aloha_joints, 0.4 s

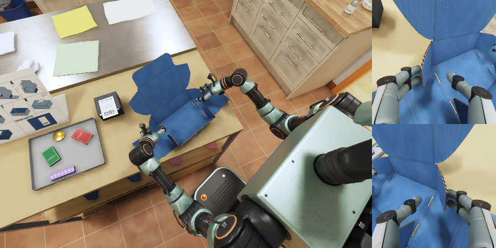R joints 6 12 108 43 -77 74, 555 -165 941, 51 52 -68, 47 -83 -28, 49, tips 0 -33 146, 12 32 147, -12 34 146. L joints 10 6 103 41 -80 68, 569 136 940, 47 -56 -68, -54 -79 28, 49, tips 0 33 146, 12 -33 147, -12 -34 146. Torso joints 760. Base. Camera 223 277 1780, 28 -30 -91, -69 -72 2
[0.182, 0.110, 1.804, 0.712, -1.402, 1.192, 0.39, 0.000, 0.033, 0.146, 0.012, -0.033, 0.147, -0.012, -0.034, 0.146, 0.107, 0.203, 1.891, 0.743, -1.348, 1.297, 0.39, 0.000, -0.033, 0.146, 0.012, 0.032, 0.147, -0.012, 0.034, 0.146, 0.760, 0.000, 0.000, 0.000]

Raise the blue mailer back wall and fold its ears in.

[0.255, 0.340, 1.596, 1.147, -1.373, 0.920, 0.38, 0.000, 0.033, 0.146, 0.012, -0.032, 0.147, -0.012, -0.033, 0.146, 0.140, 0.454, 1.712, 1.207, -1.260, 1.013, 0.38, 0.000, -0.033, 0.146, 0.012, 0.032, 0.147, -0.012, 0.032, 0.146, 0.760, 0.000, 0.000, 0.000]
